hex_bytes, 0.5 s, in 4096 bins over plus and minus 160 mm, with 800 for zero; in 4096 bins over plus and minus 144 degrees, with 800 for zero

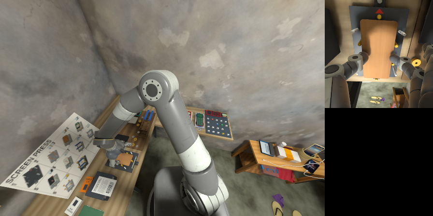R -285 765 250, -1 100 1, 23 -1 97, 45, tips 0 -35 176, 30 98 175, 0 34 178, -30 95 177. Base. Camera 831, 0 74 67, 100 0 0

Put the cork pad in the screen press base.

8017FC929800800800CC9800800800800800800800800800800800800800800800
